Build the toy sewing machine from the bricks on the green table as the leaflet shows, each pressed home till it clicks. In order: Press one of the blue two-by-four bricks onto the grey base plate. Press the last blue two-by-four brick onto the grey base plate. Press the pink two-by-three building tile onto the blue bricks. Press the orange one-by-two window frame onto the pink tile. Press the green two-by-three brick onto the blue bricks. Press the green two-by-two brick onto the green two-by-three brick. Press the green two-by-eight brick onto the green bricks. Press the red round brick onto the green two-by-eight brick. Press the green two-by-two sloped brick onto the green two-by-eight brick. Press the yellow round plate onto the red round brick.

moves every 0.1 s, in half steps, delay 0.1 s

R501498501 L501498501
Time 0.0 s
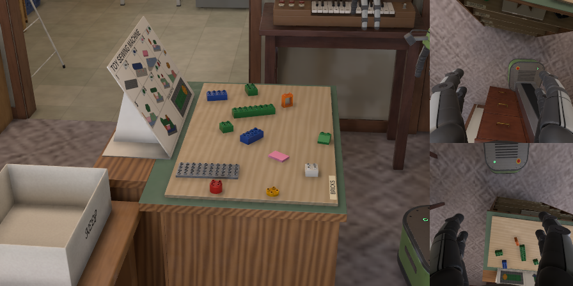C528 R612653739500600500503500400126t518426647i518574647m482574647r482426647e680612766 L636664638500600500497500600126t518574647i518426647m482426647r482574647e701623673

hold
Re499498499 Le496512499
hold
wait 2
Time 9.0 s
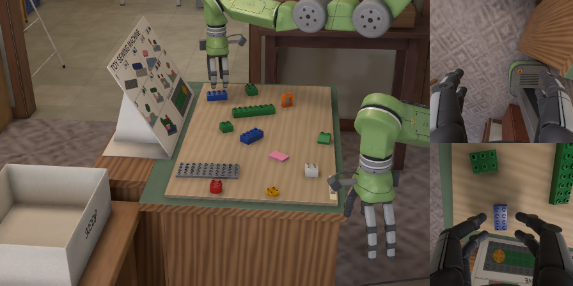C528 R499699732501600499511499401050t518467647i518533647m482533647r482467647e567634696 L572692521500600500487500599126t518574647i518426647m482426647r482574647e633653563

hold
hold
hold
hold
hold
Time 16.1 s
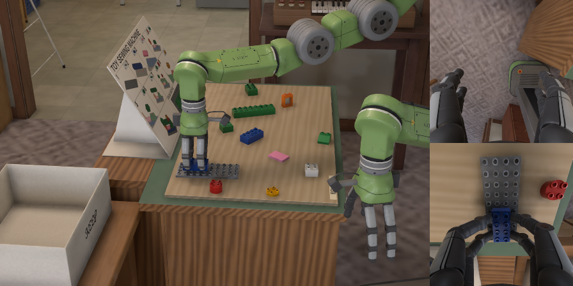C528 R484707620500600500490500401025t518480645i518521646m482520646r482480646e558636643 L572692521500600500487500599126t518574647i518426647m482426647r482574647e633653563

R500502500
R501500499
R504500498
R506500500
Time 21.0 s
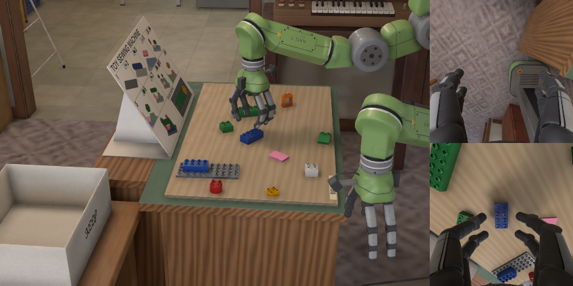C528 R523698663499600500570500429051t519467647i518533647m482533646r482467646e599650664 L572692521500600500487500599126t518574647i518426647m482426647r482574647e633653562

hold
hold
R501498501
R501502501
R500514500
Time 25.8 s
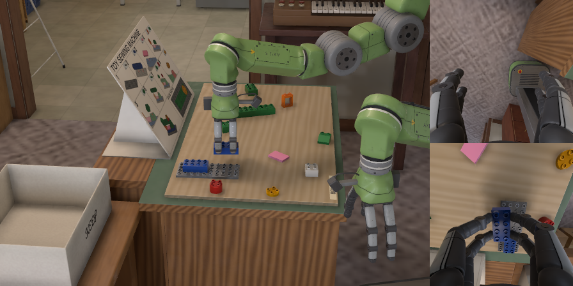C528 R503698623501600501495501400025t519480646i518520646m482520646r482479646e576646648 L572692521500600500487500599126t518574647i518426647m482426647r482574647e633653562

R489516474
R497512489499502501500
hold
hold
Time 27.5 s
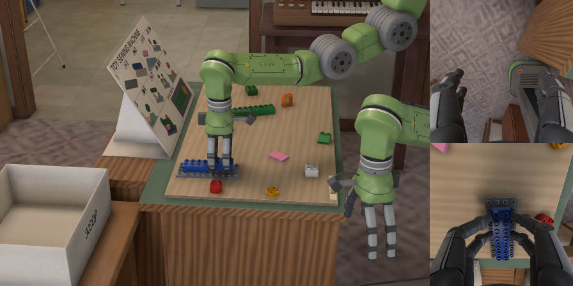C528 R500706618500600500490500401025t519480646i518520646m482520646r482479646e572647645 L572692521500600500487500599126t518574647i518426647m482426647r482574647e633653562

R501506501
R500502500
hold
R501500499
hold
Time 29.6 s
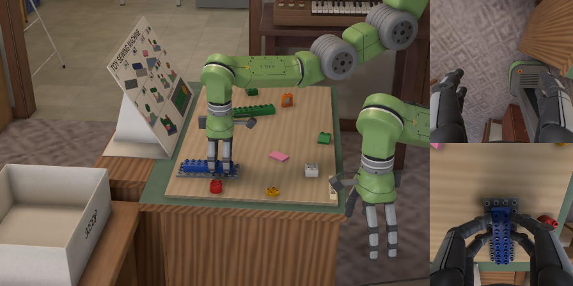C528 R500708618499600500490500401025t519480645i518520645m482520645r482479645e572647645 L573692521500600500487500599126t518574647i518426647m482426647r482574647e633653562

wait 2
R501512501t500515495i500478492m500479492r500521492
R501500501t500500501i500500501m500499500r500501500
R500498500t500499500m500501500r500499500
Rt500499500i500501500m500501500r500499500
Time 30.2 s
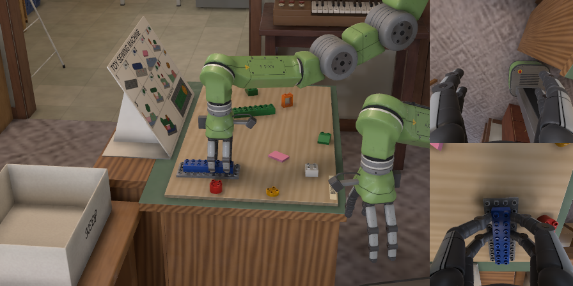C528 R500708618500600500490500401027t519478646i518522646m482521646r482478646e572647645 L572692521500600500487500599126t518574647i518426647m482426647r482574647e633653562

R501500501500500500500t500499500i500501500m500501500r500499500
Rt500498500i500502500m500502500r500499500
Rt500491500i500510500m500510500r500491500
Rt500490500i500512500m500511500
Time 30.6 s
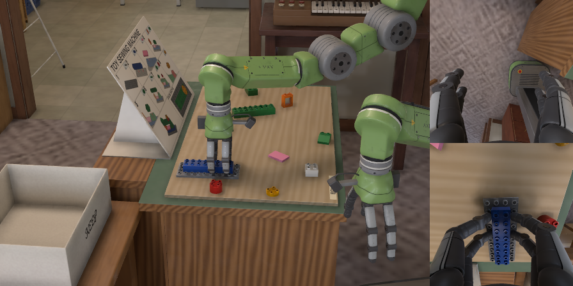C528 R500708618501600500490500401031t519476646i518523646m482523646r482476646e572647645 L572692521500600500487500599126t518574647i518426647m482426647r482574647e633653562

Rt500493501i500513500m500508501
Ri500508500r500496501
R503494500i500501500
R503482500i500498500
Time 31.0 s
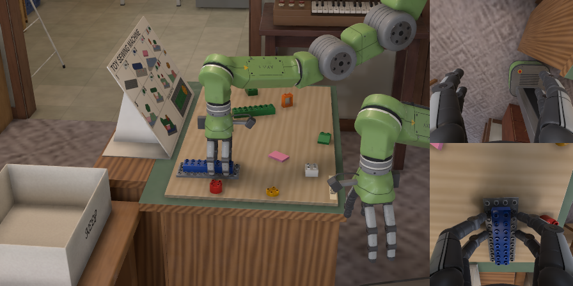C528 R500708618501600500490500401053t519467647i518536646m482533647r482467646e572647645 L572692521500600500487500599126t518574647i518426647m482426647r482574647e633653562

R501468501
R501462501
R503466503499500501500
R503478503
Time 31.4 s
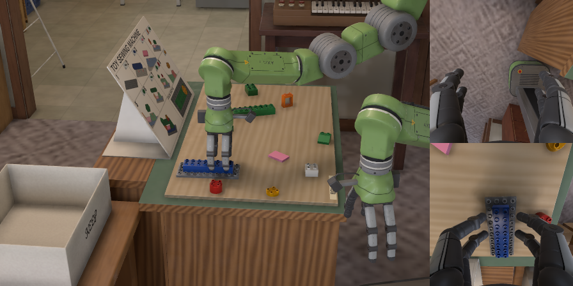C528 R500702618500600500490500401051t519467647i518534646m482533647r482467647e572645645 L572692521500600500487500599126t518574647i518426647m482426647r482574647e633653562

R501490501
hold
hold
hold
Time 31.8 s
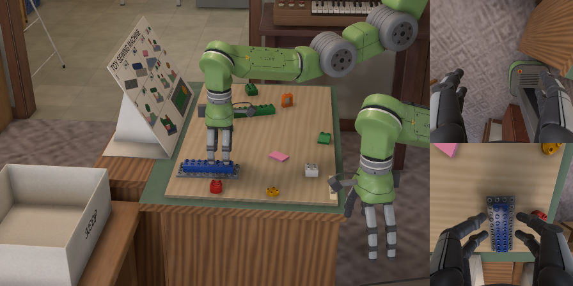C528 R500700618500600500490500401051t519467647i518534646m482533647r482467647e572645645 L572692521500600500487500599126t518574647i518426647m482426647r482574647e633653562

Rt499494501i500505502m500506501r500494501
Rt499481503i500518504m500519503r500481503
Rt500468501i500530502m500532501r500468501
Rt500466498i500533498m500534498r500467498
Rt500478497i500524497m500524497r500476497
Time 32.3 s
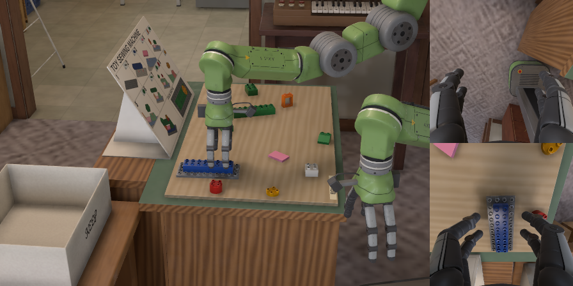C528 R500700618500600500490500401097t518443650i518556650m482556650r482444650e572645645 L572692521500600500487500599126t518574647i518426647m482426647r482574647e633653562

Ri500513497
Rt500496499
hold
R503498503t500504500i500498500m500498500r500502500
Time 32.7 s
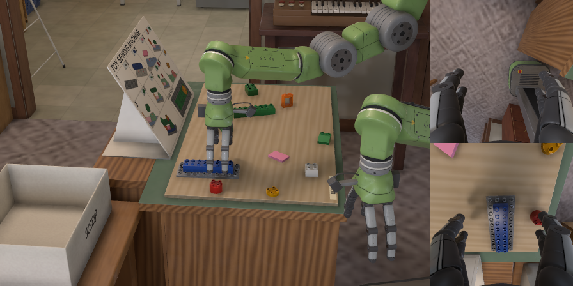C528 R500701618500600500490500401126t518426647i518573647m482574647r482426647e572645645 L572692521500600500487500599126t518574647i518426647m482426647r482574647e633653562

R513498506t500515500i500492500m500492500r500508500
R526500513500504500500t500513500i500488500m500488500r500512500
R547500520500516500500t500510500i500489500m500489500r500511500
R560500526500526500500t500505499i500489499m500489499r500510499
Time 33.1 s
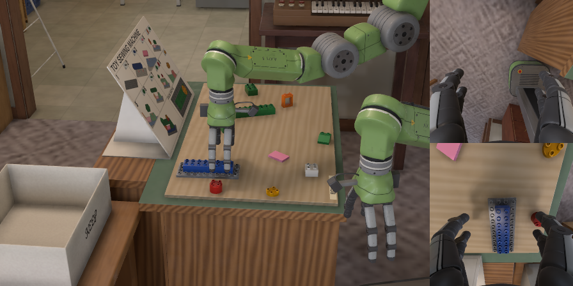C528 R502701619500600500489500401112t518438647i518566647m482566647r482433647e574647646 L572692521500600500487500599126t518574647i518426647m482426647r482574647e633653562

R567500530500534500500t500504500i500489500m500489500r500510500
R568500531501536499500t500504500i500489500m500489500r500510500
R568500531501536499500t500505500i500488499m500488500r500511500
R567502530501538499500t500507500i500488495m500489496r500511498
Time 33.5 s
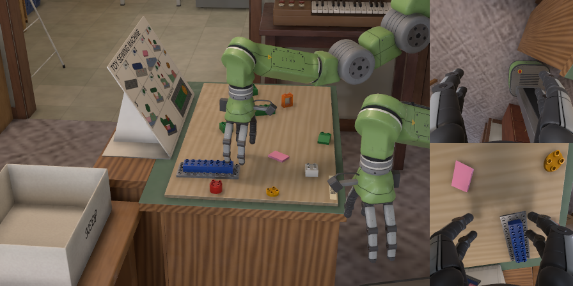C528 R514700625499600500468500405092t518444647i518552647m482553647r482446647e586653650 L573692521500600500487500599126t518574647i518426647m482426647r482574647e633653562

R568502529500538497500t500508500i500488491m500489492r500511494
R568502529500536497500t500508500i500487485m500488485r500512488
R568504531500534500500t500508496i500489488m500488487r500512485
R565508529500532500500t500509493i500496493m500496493r500510489
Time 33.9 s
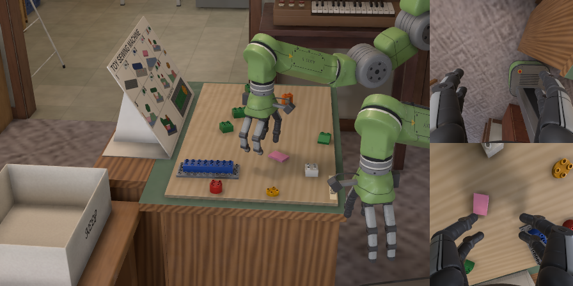C528 R530701631500600500442500418064t518454647i518534635m482535636r482463639e602659656 L572692521500600500487500599126t518574647i518426647m482426647r482574647e633653562

R550512523501522499500t500509490i500497498m500496497r500504495
R532516515t500512488r500502499
R515514508t500511494i500492498m500494497r500505498
Rt500497501i500499500m500499500r500501500
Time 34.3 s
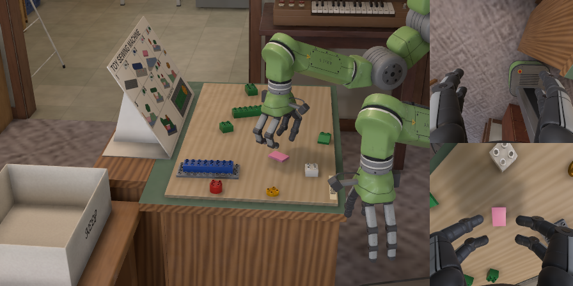C528 R538703635499600500432500426048t518466636i518530631m482530631r482470631e609661659 L573692521500600500487500599126t518574647i518426647m482426647r482574647e633653562

R503500500t500498499
Rt500500496
Rt500505495
Rt500505498i500493497m500492497r500508497
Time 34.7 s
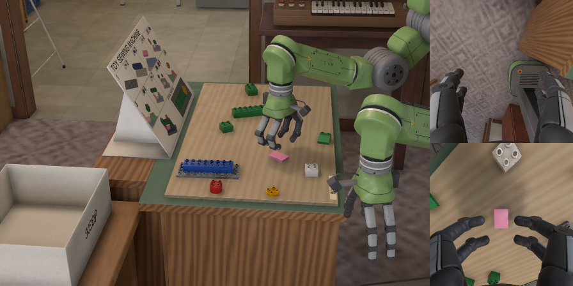C528 R539704636500600501432500426045t518467633i518528631m482529631r482471631e610662659 L572692521500600500487500599126t518574647i518426647m482426647r482574647e633653562

Rt500499500i500501500m500500499r500500499
Rt500501500i500501500m500501500r500499500
R500506500
R501520501500502500500t500501499r500498501
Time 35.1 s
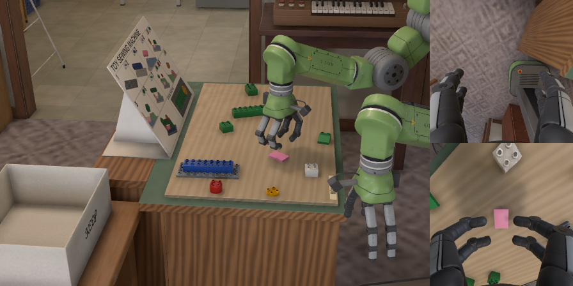C528 R539704636500600501432500426041t518470631i518527630m482527630r482473629e609662659 L572692521500600500487500599126t518574647i518426647m482426647r482574647e633653562

R501536501
R500546503499502501500
R500544503
R501532501
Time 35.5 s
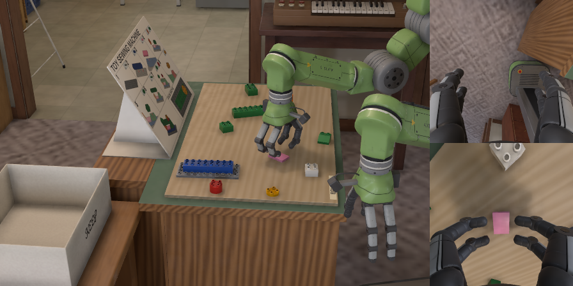C528 R539712636500600500431500427041t518471630i518528630m482529630r482471630e610666659 L572692521500600500487500599126t518574647i518426647m482426647r482574647e633653562

R503520500
R503508500500500500500
R501502501
Ri500501501
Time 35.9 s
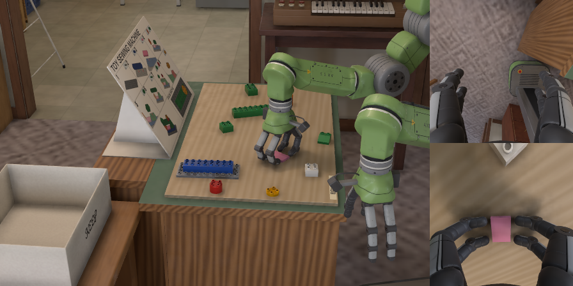C528 R539715636500600500431500427041t518471630i518528630m482528630r482471630e611667659 L572692521500600500487500599126t518574647i518426647m482426647r482574647e633653562

hold
Rt500506501i500496501m500496501r500505501
Rr500510501
Rt500505500i500495500m500495500r500507500
Ri500495500m500495500r500505500
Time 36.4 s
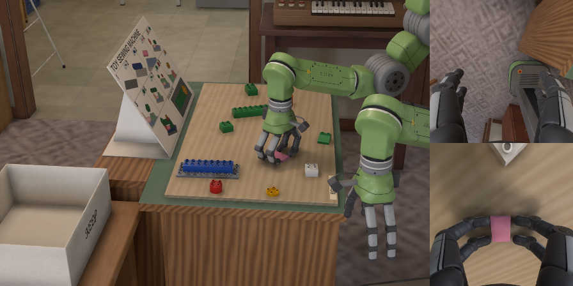C528 R539715636500600500431500427034t518476631i518526631m482526631r482476631e611667659 L572692521500600500487500599126t518574647i518426647m482426647r482574647e633653562

Rt500502500i500495500m500495500r500503500
Ri500495500m500495500
Rt500502500i500496500m500501500r500501500
Rt500501499i500496498m500495498r500505498
Rt500508496i500486493m500485493r500515493
Rt500513492i500477487m500476487r500523486
Ri500479489m500478488r500521488
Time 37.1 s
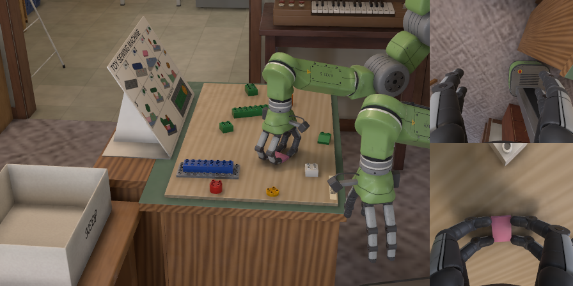C528 R539715636500600500431500427026t518479630i518521630m482522630r482480630e611667659 L572692521500600500487500599126t518574647i518426647m482426647r482574647e633653562

Rt500510495i500482491m500481491r500519490
Rm500482491r500518490
Rt500509495i500483492m500483492r500518491
Ri500484492r500517491
R501498501t500508496i500485493m500484493r500516492
R501490501
R500478500m500485493
R494468498500498500500t500507496i500486493r500516492
R480462493500490500500i500487494m500487494r500515493
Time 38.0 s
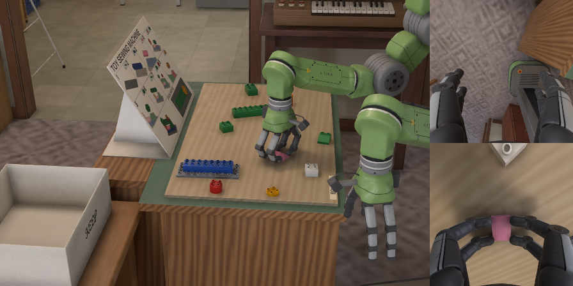C528 R538713636500600500431500427026t518479630i518521630m482521630r482480630e610665659 L572692521500600500487500599126t518574647i518426647m482426647r482574647e633653562

R459460483500478500500
R440466474500470500500t500506497r500514493
R430476470500464500500i500488495m500488494
R427484470500462500500
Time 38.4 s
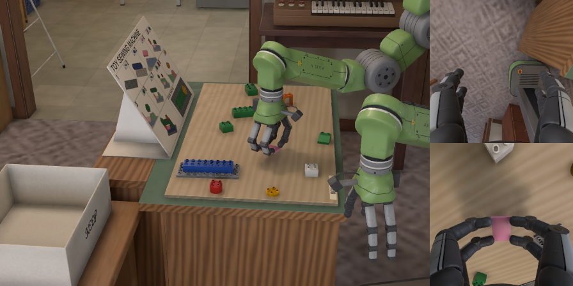C528 R531706632500600500442500419026t518479630i518520630m482521630r482480630e602662656 L573692521500600500487500599126t518574647i518426647m482426647r482574647e633653562

R426488472499462501500i500489495r500513493
R427488470499464501500
R427488470499464501500m500489495
R427490470499464501500r500513494
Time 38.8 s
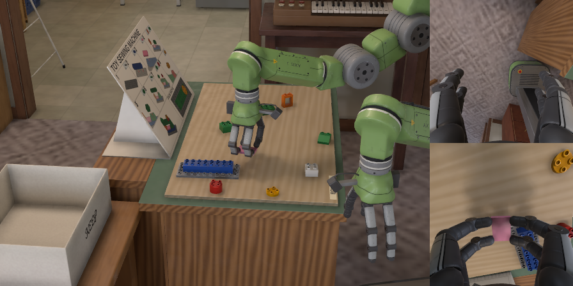C528 R515704626501600500465500406026t518479630i518520630m482521630r482480630e587655651 L572692521500600500487500599126t518574647i518426647m482426647r482574647e633653562

R429494472499468501500
R438500474499474501500
R458510484
R480514493500496503500
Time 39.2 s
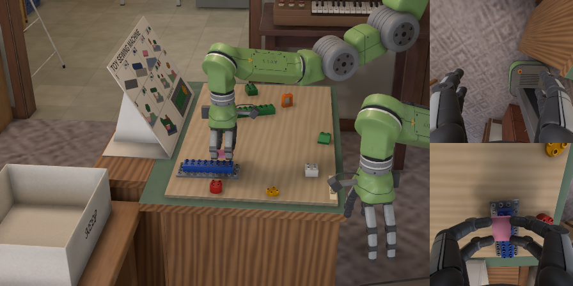C528 R500703619501600500489500401026t518479630i518520630m482521630r482480630e571646645 L572692521500600500487500599126t518574647i518426647m482426647r482574647e633653562

R494510498
hold
R503500503499500501500
R503500503
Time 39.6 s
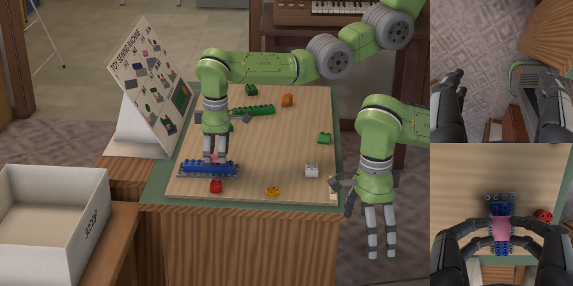C528 R498705618500600500489500401026t518479630i518520630m482521630r482480630e570646644 L573692521500600500487500599126t518574647i518426647m482426647r482574647e633653562

hold
hold
R501502501500502500500
R503506503
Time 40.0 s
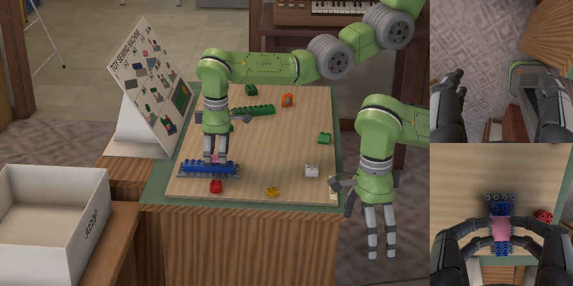C528 R498705618500600500489500401026t518479630i518520630m482521630r482480630e571647645 L572692521500600500487500599126t518574647i518426647m482426647r482574647e633653562

R503508503500502500500
R503506503
R501504501
R501504501499500501500
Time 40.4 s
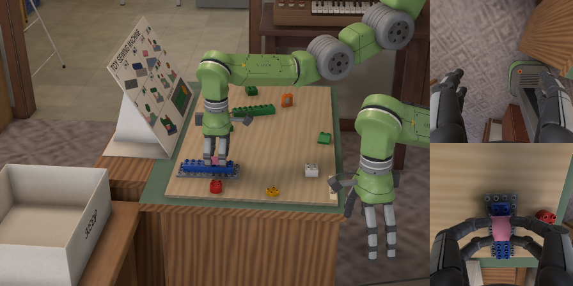C528 R498706619500600500488500401026t518479630i518520630m482521630r482480630e571647645 L572692521500600500487500599126t518574647i518426647m482426647r482574647e633653562

R500504500
hold
R503502500501500501500
R504502498
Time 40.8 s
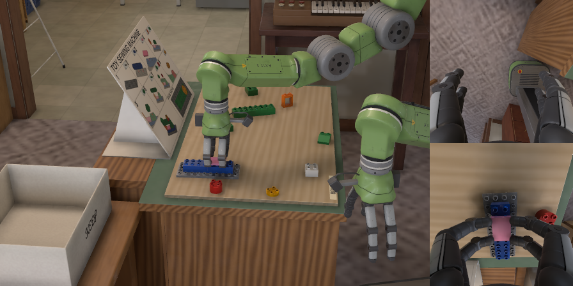C528 R498707619499600500488500401026t518479630i518520630m482521630r482480630e571648645 L573692521500600500487500599126t518574647i518426647m482426647r482574647e633653562

R506502500500500500500
R507502501
R506502502
R504504504
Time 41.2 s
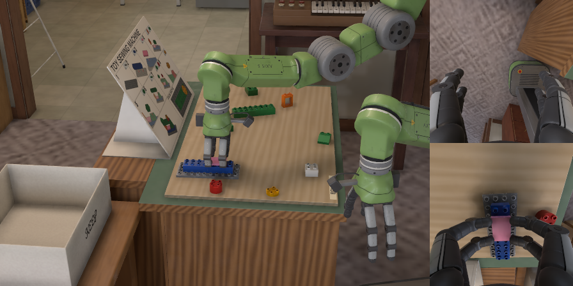C528 R498707618499600500487500401026t518479630i518520630m482521630r482480630e571648645 L572692521500600500487500599126t518574647i518426647m482426647r482574647e633653562

R502502504
R500502506
R499502504
R497502503
R499504501
